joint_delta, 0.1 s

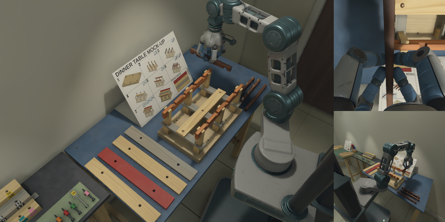R joints 75 -53 14 88 2 78 -57, 462 -308 1062, 1 -1 -100, 83 55 0, 18, tips 0 -18 156, 19 0 156, 0 19 156, -18 0 156. Torso joints 587. Base. Camera 162 686 1881, 30 -57 -76, -88 -47 0

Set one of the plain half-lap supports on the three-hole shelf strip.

R500442422594488490569485t500511494i480501489m500478487r520501489 B500500500
